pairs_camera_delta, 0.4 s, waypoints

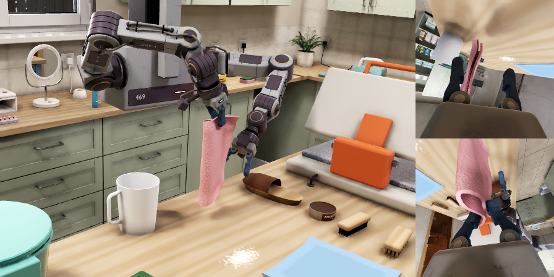R 31 -50 1359, 25 79 57, -63 -31 71, 4. L 79 89 1493, -44 79 -43, 89 31 -35, 72. Base. Camera 671, 6 -95 -31

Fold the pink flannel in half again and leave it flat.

R: position x=-5 y=-33 z=-2 rotation rx=+0.2 ry=-0.2 rz=+0.2 grip=-4 | L: position x=+2 y=-7 z=-10 rotation rx=-13.7 ry=+14.1 rz=+7.9 | base forward=+0 left=+0 turn_left=+0.0
